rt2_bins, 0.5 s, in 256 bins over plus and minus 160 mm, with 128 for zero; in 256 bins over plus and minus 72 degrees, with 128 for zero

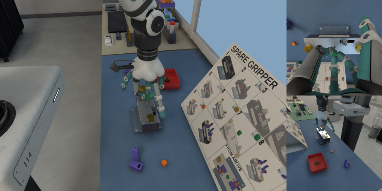R 404 252 119, 0 0 -100, 76 65 0, 11, tips 0 -11 146, 89 -29 145, 9 11 146, -9 12 146, -100 -33 140. Camera 364 -261 548, 4 77 -64, 100 -6 0

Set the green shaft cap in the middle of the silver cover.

0 127 127 121 128 128 128 255 128 128 128 128 128 128 128 128 128 128 128 128 128 128 128
